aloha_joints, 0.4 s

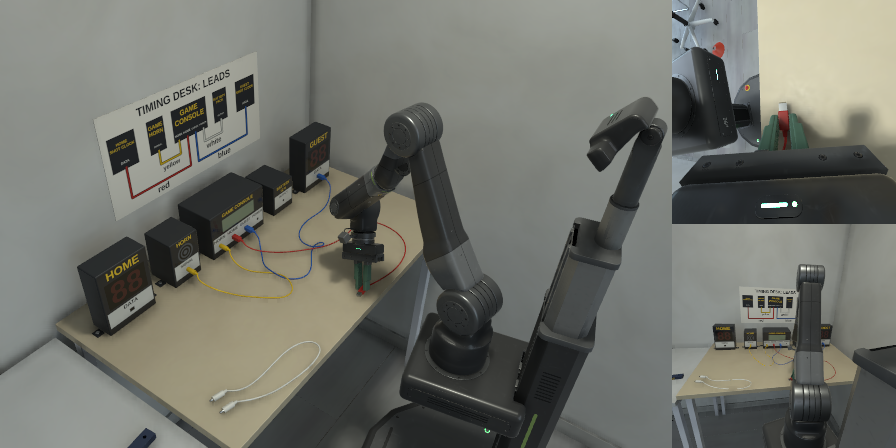R joints 22 39 102 22 65 -114, 360 -104 21, -22 46 -86, 94 -14 -32, 14. Torso joints 370. Base. Camera 10 1055 1131, 28 -75 -60, -92 -38 4
[0.387, 0.673, 1.777, 0.391, 1.139, -1.982, 0.13, 0.370, 0.000, 0.000, 0.000]

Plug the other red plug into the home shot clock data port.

[0.444, 0.563, 1.927, 0.540, 0.876, -2.258, 0.12, 0.370, 0.000, 0.000, 0.000]
